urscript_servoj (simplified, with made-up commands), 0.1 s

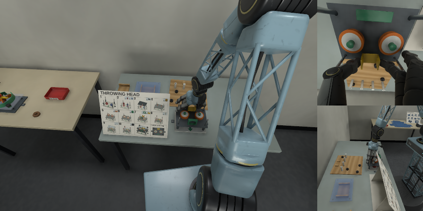R joints 18 30 8 130 -26 9 -65, 589 -98 931, 20 -4 -98, 19 98 0, 45, tips 0 -35 176, 30 95 176, 0 33 178, -30 98 175. Torso joints 569. Base. Camera 15 194 1714, 61 -8 -79, -12 -99 0
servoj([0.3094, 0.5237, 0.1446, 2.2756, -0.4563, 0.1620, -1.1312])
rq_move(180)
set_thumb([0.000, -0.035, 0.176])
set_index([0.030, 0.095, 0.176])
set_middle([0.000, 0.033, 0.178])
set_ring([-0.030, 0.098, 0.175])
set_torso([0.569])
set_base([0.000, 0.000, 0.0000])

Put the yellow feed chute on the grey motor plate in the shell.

servoj([0.2975, 0.5320, 0.1319, 2.2752, -0.4609, 0.1516, -1.1256])
rq_move(205)
set_thumb([0.000, -0.027, 0.174])
set_middle([0.000, 0.021, 0.175])
set_ring([-0.030, 0.097, 0.176])
